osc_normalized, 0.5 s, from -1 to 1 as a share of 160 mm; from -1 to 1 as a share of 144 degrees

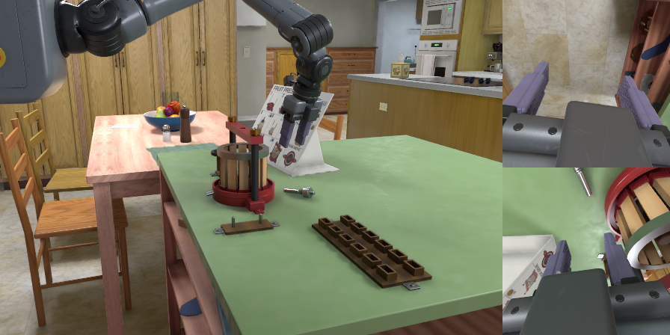R 49 -703 143, 29 16 -94, -47 88 1, 46. L 387 63 298, 0 0 -100, 0 -100 0, 94. Base. Camera -1043 -420 380, 95 -15 -27, -16 -99 0

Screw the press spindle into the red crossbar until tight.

[-0.289, -0.162, -0.476, 0.024, -0.031, 0.084, 0.02, 0.000, 0.000, 0.000, 0.000, 0.000, 0.000, -1.00, 0.000, 0.000, 0.000]
